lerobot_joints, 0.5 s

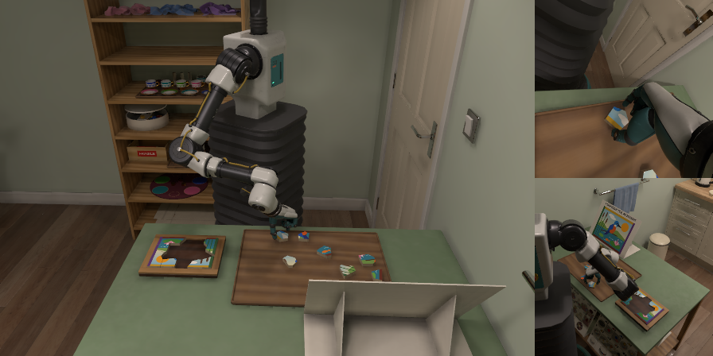R joints -19 39 110 73 -73 -73, 267 -287 34, 0 2 -100, 19 98 2, 33, tips 15 13 124, 15 79 126, 7 44 74, -10 40 66, -22 39 59. Torso joints 445. Base. Camera 887 -1296 898, -49 73 -48, 83 55 -1
{"j1.pos": -18.9, "j2.pos": 39.3, "j3.pos": 109.9, "j4.pos": 72.9, "j5.pos": -73.3, "j6.pos": -72.9, "grip.pos": 34, "thumb_x.pos": 14.8, "thumb_y.pos": 13.4, "thumb_z.pos": 124.2, "index_x.pos": 14.8, "index_y.pos": 79.3, "index_z.pos": 125.7, "middle_x.pos": 6.6, "middle_y.pos": 43.6, "middle_z.pos": 73.8, "ring_x.pos": -10.2, "ring_y.pos": 40.4, "ring_z.pos": 65.8, "little_x.pos": -21.6, "little_y.pos": 39.4, "little_z.pos": 59.4, "t1.pos": 445.5, "forward.pos": 0.0, "left.pos": 0.0, "turn_left.pos": 0.0}

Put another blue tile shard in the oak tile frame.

{"j1.pos": -18.4, "j2.pos": 37.7, "j3.pos": 108.2, "j4.pos": 72.0, "j5.pos": -73.7, "j6.pos": -74.4, "grip.pos": 30, "thumb_x.pos": 14.8, "thumb_y.pos": 19.4, "thumb_z.pos": 124.2, "index_x.pos": 14.8, "index_y.pos": 74.3, "index_z.pos": 125.7, "middle_x.pos": 6.6, "middle_y.pos": 43.6, "middle_z.pos": 73.6, "ring_x.pos": -10.2, "ring_y.pos": 40.3, "ring_z.pos": 65.8, "little_x.pos": -21.0, "little_y.pos": 39.5, "little_z.pos": 58.6, "t1.pos": 445.5, "forward.pos": 0.1, "left.pos": 0.1, "turn_left.pos": 0.0}
